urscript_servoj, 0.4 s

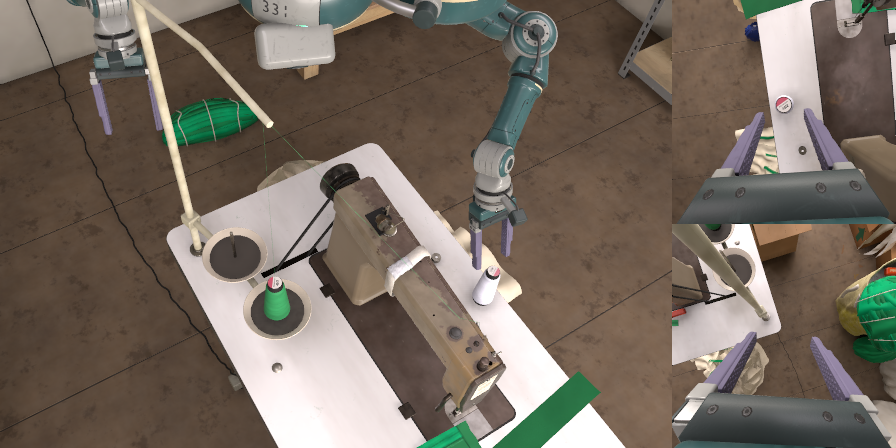R joints 32 64 -20 131 -108 95 26, 326 -237 327, 35 14 -93, 38 -92 0, 80. L joints 24 78 -56 90 -124 49 67, 309 465 140, 25 23 -94, 67 -74 0, 58. Torso joints 672. Camera 1067 298 1268, -55 -11 -83, -24 97 4
servoj([0.5505, 1.1242, -0.3499, 2.2893, -1.8886, 1.6537, 0.4464]) # right
rq_move(0) # right
servoj([0.4257, 1.3570, -0.9804, 1.5749, -2.1675, 0.8635, 1.1608]) # left
rq_move(71) # left
set_torso([0.672])

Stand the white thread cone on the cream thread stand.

servoj([0.5502, 1.1252, -0.3490, 2.2893, -1.8883, 1.6533, 0.4455]) # right
servoj([0.4295, 1.3166, -0.9819, 1.5249, -2.1808, 0.8579, 1.1524]) # left
